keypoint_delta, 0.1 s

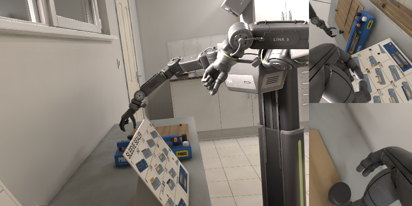R -207 441 1669, 0 100 0, -91 0 -43, 54, tips 13 6 105, 20 72 105, 5 73 105, -9 34 56, -18 33 50. L 162 167 920, -53 82 -22, 9 -21 -97, 0, tips 15 -31 91, 16 -48 92, 6 -37 62, -8 -34 56, -18 -33 50. Base. Camera 535, -2 18 98, 99 13 0

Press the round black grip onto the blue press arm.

R500507500504500502496500498t500500500i500499500r500499499l500500500 L500500500t500500500i500500500m500500500r500500500l500500500 B500500500
